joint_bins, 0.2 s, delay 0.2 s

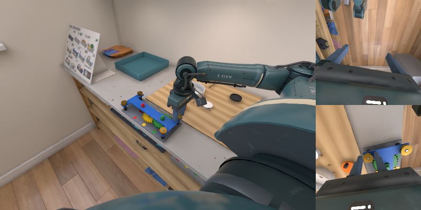R joints 59 80 -62 124 -96 90 -149, 352 -342 60, 0 0 -100, -20 98 0, 36. L joints 111 76 -97 139 -77 95 -117, 289 269 150, 0 0 -100, 0 100 0, 110. Torso joints 341. Base. Head -36 42. Camera 97 -49 456, 60 -44 -67, -59 -81 0

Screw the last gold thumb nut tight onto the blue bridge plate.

128 128 128 128 128 128 128 29 128 128 128 128 128 128 128 255 128 128 128 128 128 128
